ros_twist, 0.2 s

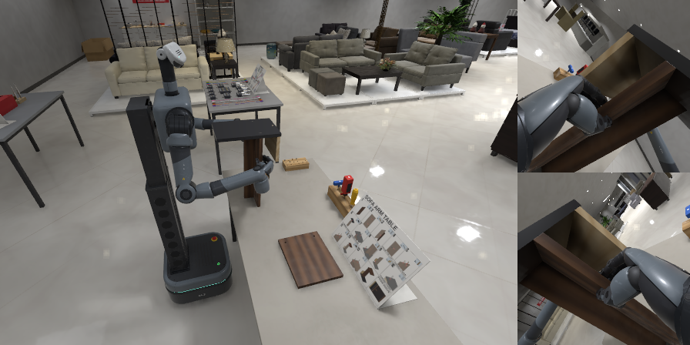R 453 -119 1050, -26 97 1, 97 26 -3, 13, tips 15 32 123, 25 61 124, 6 61 124, -14 60 119. L 454 56 1050, -31 -95 2, -95 31 5, 14, tips 16 -31 123, 25 -61 125, 6 -62 124, -14 -60 118. Base. Camera 127 -1332 1799, 21 80 -56, 96 -26 -1

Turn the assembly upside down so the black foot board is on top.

right_twist: {linear: {x: -0.002, y: -0.001, z: -0.015}, angular: {x: 0.00, y: 0.00, z: 0.00}}
right_gripper: {position: 0.000}
right_thumb: {thumb_x: 0.006, thumb_y: 0.004, thumb_z: 0.001}
right_index: {index_x: 0.000, index_y: 0.000, index_z: 0.000}
right_middle: {middle_x: 0.000, middle_y: 0.006, middle_z: 0.005}
right_ring: {ring_x: 0.001, ring_y: -0.004, ring_z: -0.005}
left_twist: {linear: {x: 0.000, y: -0.001, z: -0.012}, angular: {x: 0.00, y: 0.00, z: 0.00}}
left_gripper: {position: 0.000}
left_thumb: {thumb_x: 0.000, thumb_y: 0.000, thumb_z: 0.000}
left_index: {index_x: 0.000, index_y: 0.000, index_z: 0.000}
left_middle: {middle_x: 0.000, middle_y: 0.000, middle_z: 0.000}
left_ring: {ring_x: 0.000, ring_y: 0.000, ring_z: 0.000}
cmd_vel: {linear: {x: 0.000, y: 0.000}, angular: {z: 0.00}}
